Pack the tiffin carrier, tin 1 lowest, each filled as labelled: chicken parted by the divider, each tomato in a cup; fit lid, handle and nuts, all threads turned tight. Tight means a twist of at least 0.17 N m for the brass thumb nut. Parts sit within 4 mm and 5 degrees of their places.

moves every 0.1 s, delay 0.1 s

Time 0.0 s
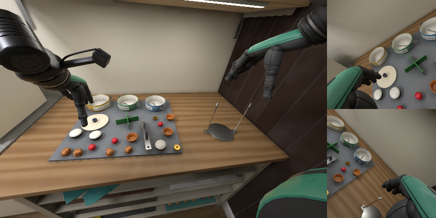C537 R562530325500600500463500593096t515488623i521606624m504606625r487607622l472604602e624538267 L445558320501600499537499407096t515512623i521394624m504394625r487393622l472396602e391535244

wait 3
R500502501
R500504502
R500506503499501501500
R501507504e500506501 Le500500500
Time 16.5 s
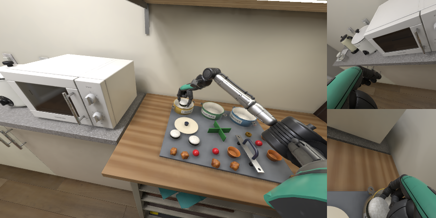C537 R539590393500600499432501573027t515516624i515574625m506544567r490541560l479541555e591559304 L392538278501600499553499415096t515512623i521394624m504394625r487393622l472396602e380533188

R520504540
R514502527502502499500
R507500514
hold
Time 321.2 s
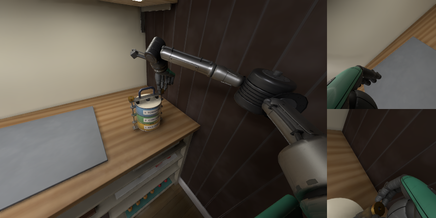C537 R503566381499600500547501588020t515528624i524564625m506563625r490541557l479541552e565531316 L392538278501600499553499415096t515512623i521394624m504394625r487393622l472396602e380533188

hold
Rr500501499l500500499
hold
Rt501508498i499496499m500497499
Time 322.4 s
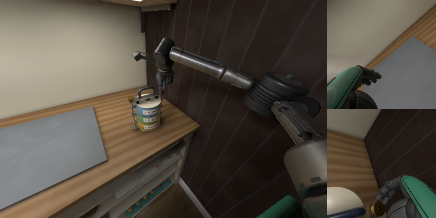C537 R503566382500600499505501600029t515524625i524568625m506567625r490541557l478542552e573533315 L392538278501600499553499415096t515512623i521394624m504394625r487393622l472396602e380533188

R500500500500450501500r500498503l501497503
R499500500500450501500t500501500m500501500r500499506l501499503
R499500500500451501500i500501500r500500504l501498504e506506498
R499499499500451501500r500500503l501499503
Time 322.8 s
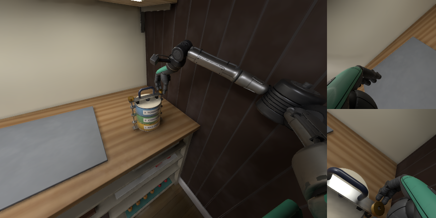C537 R503566382501600500441501581030t515524625i524569625m506569625r490540561l478540555e582536312 L392538278501600499553499415096t515512623i521394624m504394625r487393622l472396602e380533188

R500499499500451501500r500500502l501499503
R500500499500453501500r500500502l500500502
R499500500500459501500r500500502
R499500500500469500500r500500502l500500501
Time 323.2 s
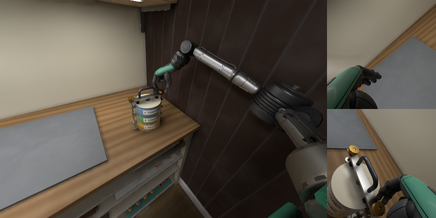C537 R503566381499600500403500523030t515524625i524570625m506569625r490540565l479539558e575538314 L392538278501600499553499415096t515512623i521394624m504394625r487393622l472396602e380533188

R499499500500483500500l500500501
hold
R501499499500499500500
hold
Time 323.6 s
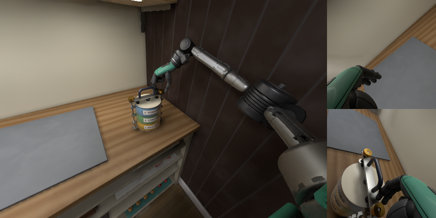C537 R503566381499600500400499508030t515524625i524570625m506569625r490540566l479539559e571538316 L392538278501600499553499415096t515512623i521394624m504394625r487393622l472396602e380533188

Rt500502500i500499500m500499500
R500500500500502500500t500506500i500495500m500495500
R500500500500504500500
R500500500500509500500t500501500i500495500m500495500
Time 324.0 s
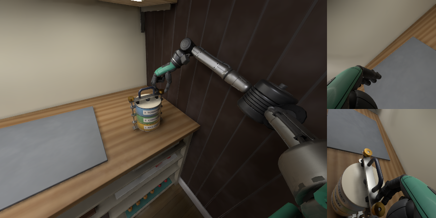C537 R503566381499600500400499509025t515526625i524567625m506566625r490540566l479539559e572538315 L392538278501600499553499415096t515512623i521394624m504394625r487393622l472396602e380533188

R500500500500515500500i500495500m500495500e515496496
R500500500500526499500i500495500m500500499
R501500500500538499500i500497500
R501500500501546500500t500507498i499499499m500497498
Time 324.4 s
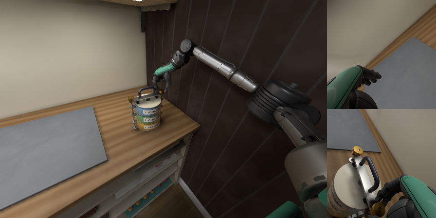C537 R503566381500600500406500535023t515526625i524562626m507565625r490540566l479539559e577537314 L392538278501600499553499415096t515512623i521394624m504394625r487393622l472396602e380533188

R501500500501548501500t501511498i499497499m500494499r500501498l500501498
R501500500500548501500t501513497i498495498m499492498r500500497l501500497
R500499501500549500500i499494498l501501497
R500500501500549500500i499493498r500500497l501501498
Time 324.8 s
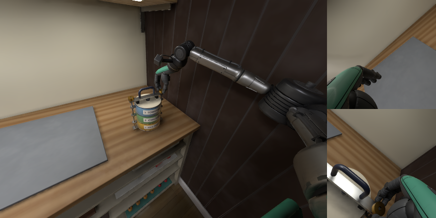C537 R503566382500600500447500585020t516529624i524563626m506564625r490540564l479539557e583535312 L392538278501600499553499415096t515512623i521394624m504394625r487393622l472396602e380533188

R501500501500549500500r500500497l501501498e479490507
R502500501500549500500t500511497i499494498l500500498
R502499500500548500500r500500497l500500498
R501500500500544500500t499510497i499495498m500494498l500500498
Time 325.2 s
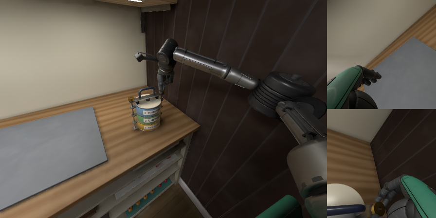C537 R503566382500600500511501599020t516528625i524562625m506563625r490540561l479540554e576532314 L392538278501600499553499415096t515512623i521394624m504394625r487393622l472396602e380533188

R501500500500537500500i499496499m500495498r500501497l500501498
R501499499500524499500t498508498i499497499l500501498
R502499499
Rt499509498r499501499l500501499
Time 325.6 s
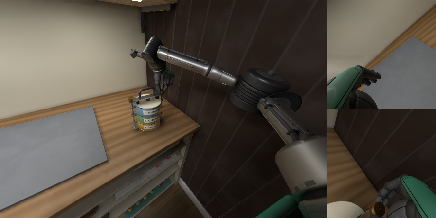C537 R503566381500600499552501585020t515528624i524562625m506563625r490541558l479541552e563531317 L392539278501600499553499415096t515512623i521394624m504394625r487393622l472396602e380533188

R502499499500500500500t499510497i499496499
Rt499512497
Ri499495499m500494498r500501499
Rt499508498i499497499m500496498
R501499500500497500500t500502500i500499500m500499500r501500500
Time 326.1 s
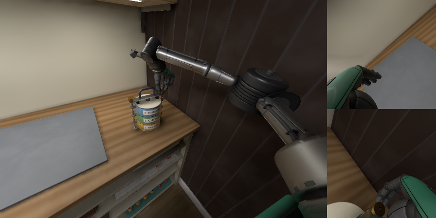C537 R503566381500600500553500585020t515528624i524562625m506563625r490542557l478542551e563531317 L392539278501600499553499415096t515512623i521394624m504394625r487393622l472396602e380533188

R501499500500493500500t500499500i500501500m500501500r500499500e507497499
R501499500500488500500t500499500i500502500m500502500
R500500500500480501500t499498500i500503500m500503500r499500500
R500500500499468501500t499498500i500503500m500503500
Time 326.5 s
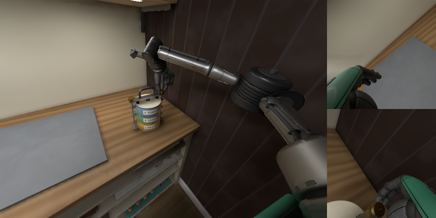C537 R503566382500600500547500588023t516526625i524563625m506564625r490541557l478542551e565530316 L392538278501600499553499415096t515512623i521394624m504394625r487393622l472396602e380533188

R500500499499457500500t499497500i500503500m500503500
R500499499500451500500e536505490
R500500499500450501500i500502500m500502500r500500502l500499501
R500499499500450501500t500501500i500502500l500500503
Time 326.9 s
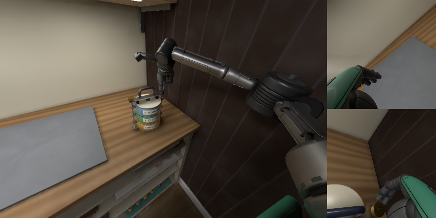C537 R503566382501600499498501600029t516523625i524567625m506568625r490541557l478542551e576533314 L392538278501600499553499415096t515512623i521394624m504394625r487393622l472396602e380533188

R499499499500450501500i500502500r500499506l501498505
R499499500500450501500r500499504l500499503
R499499500500450501500t499501500l501498504
R499499500500450501500r500500502e488505505
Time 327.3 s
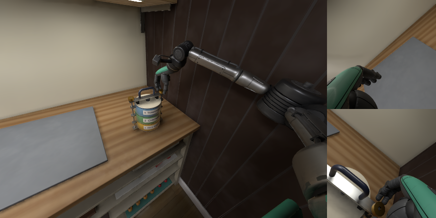C537 R504566382501600499430501571030t516524625i524569625m506569625r490540562l478540556e582537312 L392538278501600499553499415096t515512623i521394624m504394625r487393622l472396602e380533188

R499499500500452501500l501499503
R499498500500459502500r500500502
R499499499500469501500r500500502l500500502
R500500499501483500500r500500502
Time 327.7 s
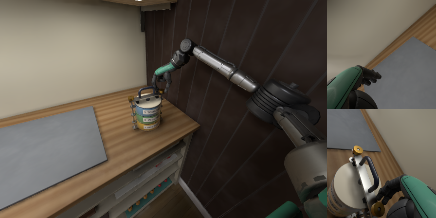C537 R503566381499600499402500518030t515524625i524569625m506569625r490540564l479539559e573537315 L393538278501600499553499415096t515512623i521394624m504394625r487393622l472396602e380533188

R500500500501493500500
R501499500
hold
hold
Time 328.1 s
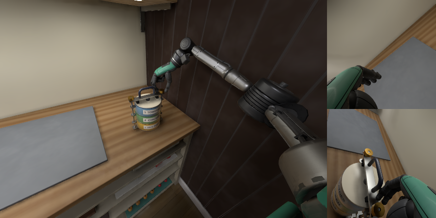C537 R503566381499600500400499507030t515524625i524569625m506569625r490540566l478539560e571537315 L392538278501600499553499415096t515512623i521394624m504394625r487393622l472396602e380533188

hold
R500500500500502500500t500505500i500496500m500496500
R500500500500505500500t500506500i500495500m500495500
R500500500500511500500t500506500i500495500m500495500
R500500500500518500500t500501499i500495500m500495500
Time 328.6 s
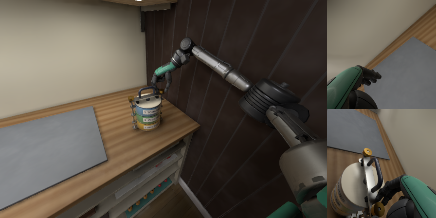C537 R503566381500600500401500510025t515526625i524566625m506566625r490540566l478539560e572537315 L392538278501600499553499415096t515512623i521394624m504394625r487393622l472396602e380533188

R500500500500531500500i500495500m500495500e524496492
R500500500500541500500t501503499i500499500m500499500
R501500499500547500500t502509498i499499499m500499499l500500499
R501500499500548500500t502514497i499497498m500498498r500500497l501500497
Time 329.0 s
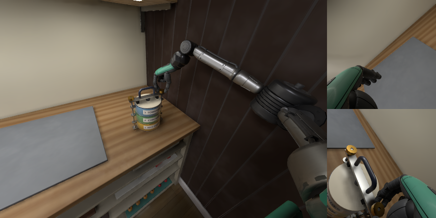C537 R503566382500600500412500547022t514526624i524563626m506562626r490540566l478539560e580536313 L392538278501600499553499415096t515512623i521394624m504394625r487393622l472396602e380533188

R500500500500549500500t502515497i499494498m500495498
R499499500500549500500t502513497r500500497
R499499500501549500500m500494498r500500497l501501497e484490506
R499500501501549500500
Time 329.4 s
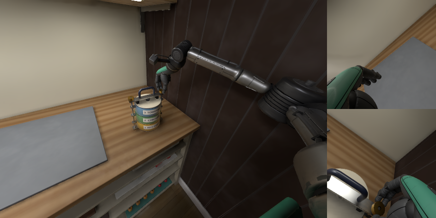C537 R504566382500600499459501591020t514529624i524564625m507563625r490540563l479539557e582534312 L392538278501600499553499415096t515512623i521394624m504394625r487393622l472396602e380533188

R500499501500549500500r500500497
R500499501500548500500r500501497l500500498e462491510
R500499501500542499500
R500499500500534499500t503513497r500501497l500500498
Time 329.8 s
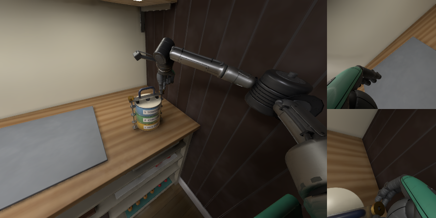C537 R503566382499600500531500595020t513528624i524563625m507563625r490541559l479540554e568530316 L392538278501600499553499415096t515512623i521394624m504394625r487393622l472396602e380533188

R500500500500520499500
hold
Rm499495498r500501499l500501499
R500499501499501500500
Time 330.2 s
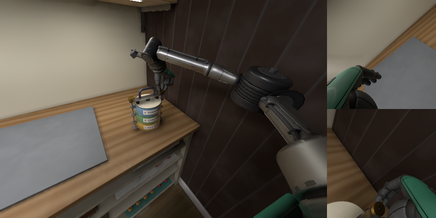C537 R503566381500600500553500585020t513528624i524563625m507563625r490541557l479540552e563530317 L392538278501600499553499415096t515512623i521394624m504394625r487393622l472396602e380533188

hold
Rr499501499l500501499
hold
R500500500500499500500t502507499i499497499m500498499
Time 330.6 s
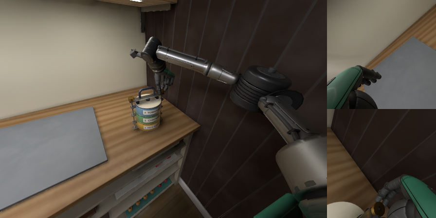C537 R503566382500600500553501585020t514528625i524563625m506563625r490542557l478541551e563530317 L392538278501600499553499415096t515512623i521394624m504394625r487393622l472396602e380533188

R500500500500497500500t499500500i500499500m501500500r501499501l500499501
R500499500500493500500t500499500i500501500m500501500
R500499500500487500500t500498500i500502500m500502500
R500500500500477500500t500498500i500503500m499502500
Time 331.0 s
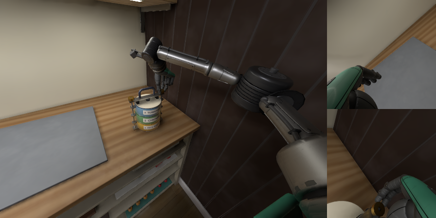C537 R503566382500600500550500587022t513527625i524564625m506564625r490542557l478541552e564530317 L392538278501600499553499415096t515512623i521394624m504394625r487393622l472396602e380533188

R500500500499465500500t500498500i500503500m500503500e529501494
R500500500499456500500t500497500i500503500m500504500
R500499500500452500500
R500500500500451500500t501499500i500502500m500503500r499500503l501500502
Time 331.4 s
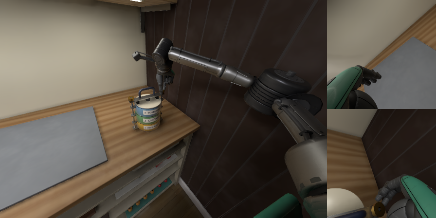C537 R503566382500600499501501600029t513524625i524568625m506567625r491541557l478541552e577532314 L392538278501600499553499415096t515512623i521394624m504394625r487393622l472396602e380533188

R500499500500451501500r499499504l501498503
R500500500500451501500t501501500l501499505
R500500500500451501500r500499506e504506499
R500500500500451501500l500500503
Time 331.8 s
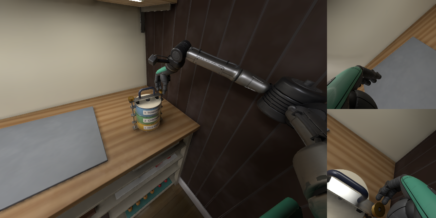C537 R503566382501600500438500578031t514524625i524569625m506570625r490540561l479539556e583535312 L392538278501600499553499415096t515512623i521394624m504394625r487393622l472396602e380533188

R500499500500451501500r500500504
R500500499500455500500t501500500l500500502
R500500500500461500500
R500499500500473500500
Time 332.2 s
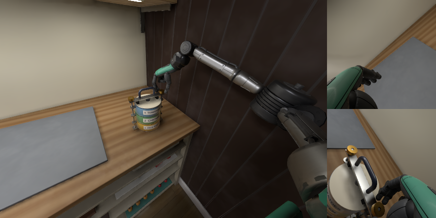C537 R503566382500600500405500533031t514524625i524569625m506570625r490540566l478539558e578537314 L392538278501600499553499415096t515512623i521394624m504394625r487393622l472396602e380533188

R500499499500486500500
hold
hold
R500500500
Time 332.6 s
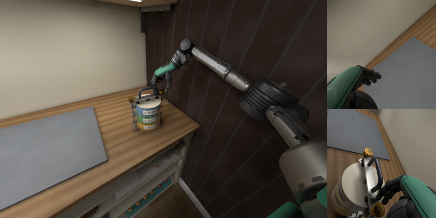C537 R503566381499600500400499508031t515524625i524569625m506570625r490540566l478539559e572537315 L392538278501600499553499415096t515512623i521394624m504394625r487393622l472396602e380533188

Rt500504500i500497500m500497500
R501500500500502500500t500506500i500495500m500495500
R502500500500505500500t500506500i500495500
R502500500500511500500t500501500i500495500m501495500
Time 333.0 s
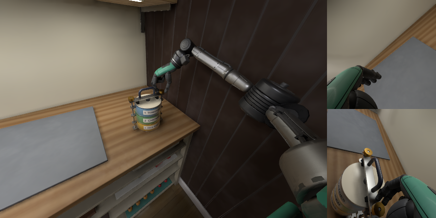C537 R504566381500600500401500511023t515527625i524565626m506566625r490540566l478539559e573538315 L392538278501600499553499415096t515512623i521394624m504394625r487393622l472396602e380533188

R501500500500518500500i500494500m501498500
R501500500500531500500t500505498i499498499m500498499e525495492
R501500500500541500500t501511497i499498499m499497498r500500498l501500499
R502500500500547500500t502515496i499497498m499495497r500500497l501500497
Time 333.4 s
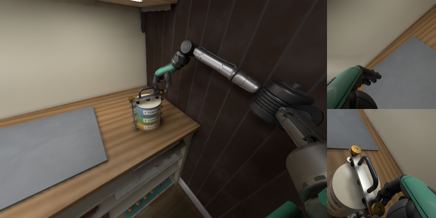C537 R504566382500600500408500540022t515528625i524564626m506565626r490540566l478539559e578537313 L392538278501600499553499415096t515512623i521394624m504394625r487393622l472396602e380533188

R501499500500548500500i499494498m500494498
R500500500500549500500t501512497r500500497
R500499501501549500500r500500497l501500498
R501499501501549500500l501501498e484491506
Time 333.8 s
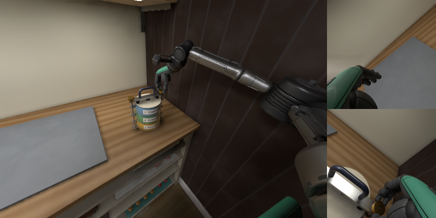C537 R504566382500600500452500588020t516530624i524564625m506565625r490540562l479539556e583534311 L392538278501600499553499415096t515512623i521394624m504394625r487393622l472396602e380533188

R501499501500549500500r500500497l500501498
R501500501500549500500
R501500501500547500500r500501497l500500498e465491509
R501499501501542500500
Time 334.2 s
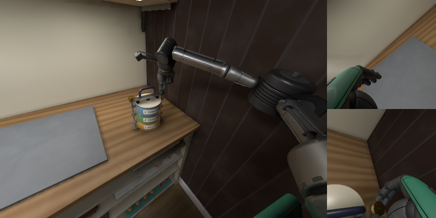C537 R504566381500600499524501597020t516529624i524564625m506565625r490540559l479540554e572530315 L393538278501600499553499415096t515512623i521394624m504394625r487393622l472396602e380533188

R502499500500534500500r500501498l500501498
R502500500500520500500
hold
Ri499495499r500501499l500501499
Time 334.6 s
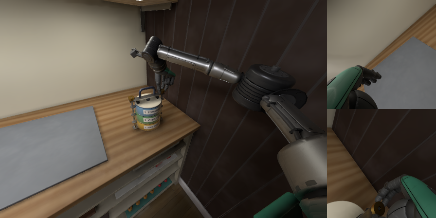C537 R504566381500600500553500585020t516529624i524564625m506564625r490541557l478541552e564529316 L393538278501600499553499415096t515512623i521394624m504394625r487393622l472396602e380533188

hold
hold
R502499501500498500500t500506498i499497499m500498499
R502499501499495500500t500501500i500500499m500499500r500499501l500499500
R502500500499490500500t500499500i500501500m500501500
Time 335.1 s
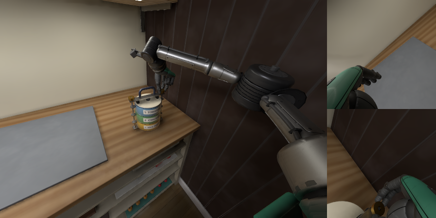C537 R504566381500600500553500585021t516528625i524564625m506564625r490542556l478542551e564529316 L393538278501600499553499415096t515512623i521394624m504394625r487393622l472396602e380533188

R501500500500483500500t500499500i500502500m500502500
R501500500500470501500t499499500i500503500m500503500
R501500500499458501500t499498500i500503500m500504500e535503492
R501500500499452500500t498497500i500503500
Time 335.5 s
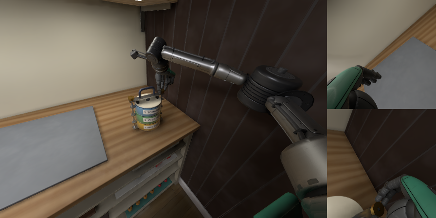C537 R504566382500600500533500594025t517526625i524565625m506566625r490541557l478541551e569530316 L393538278501600499553499415096t515512623i521394624m504394625r487393622l472396602e380533188

R500500499500450500500
R499500499500450501500l501500501
R499500499499450501500t500500499i500501500r500499503
R499499500499450501500r500499506l501499505
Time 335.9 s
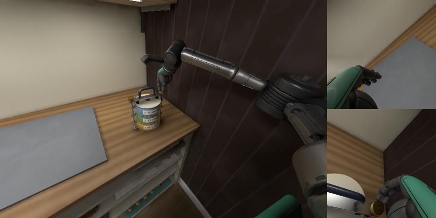C537 R504566382501600500469500595031t515523625i524568625m506569625r490541557l478541551e581533312 L392538278501600499553499415096t515512623i521394624m504394625r487393622l472396602e380533188

R499499500500449501500t500501500l500499504e502506499
R499499500500450502500r500499503
R499499500500452502500r500500502l500500502
R499499500500458502500r500500502
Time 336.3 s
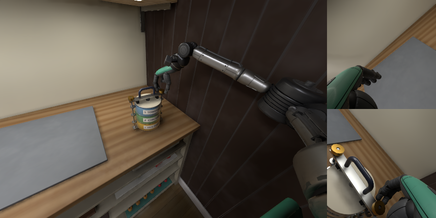C537 R504566382501600500416501554030t515524624i524569625m506569625r491540563l478540556e582535312 L392538278501600499553499415096t515512623i521394624m504394625r487393622l472396602e380533188

R499499499500466501500l500500502
R500499499500480500500r500500502l500500502
R500500500500492500500
R501500500l501499502
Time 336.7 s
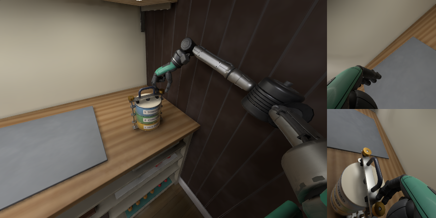C537 R504566381500600500400500509030t516524625i524569625m506569625r491540565l478540558e573537315 L393538278501600499553499415096t515512623i521394624m504394625r487393622l472396602e380533188

hold
hold
hold
R500499500500502500500t499504500i499498500m500497500
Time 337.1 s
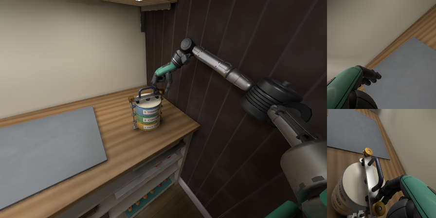C537 R504566381499600500400499509030t516524625i524569625m506569625r491540566l479539560e573537315 L393538278501600499553499415096t515512623i521394624m504394625r487393622l472396602e380533188

R500499500500505500500t499506500i499496500m500495500r499501500
R500500500500511500500t500506500i500496500m500495500
R500500500500518500500t500501500i500496500m500495500
R501500500500531500500i500496500m500500499e523496492
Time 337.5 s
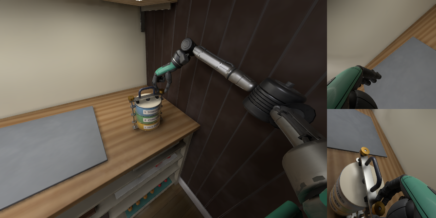C537 R504566381500600500403500523023t515527625i524565625m507565626r490540566l479539560e576537314 L393538278501600499553499415096t515512623i521394624m504394625r487393622l472396602e380533188

R501500500500543499500i500496500m500500499
R501500500501551500500t501505499i500500499m500497499
R501500500501551500500t501510498i499498499m499494499r500500498l500500498
R501500501501544501500t501513496i499496498m499492498r500500497l500500497e502490499
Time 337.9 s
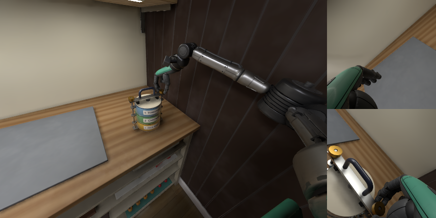C537 R504566382500600500429500570022t515528625i524564625m507566625r490540566l479539560e583535312 L392538278501600499553499415096t515512623i521394624m504394625r487393622l472396602e380533188

R501499501500535501500t501512497i499494499l501500497
R501499501500521500500r500500497l501501497
Rr500500497
Rt500512497l500500498
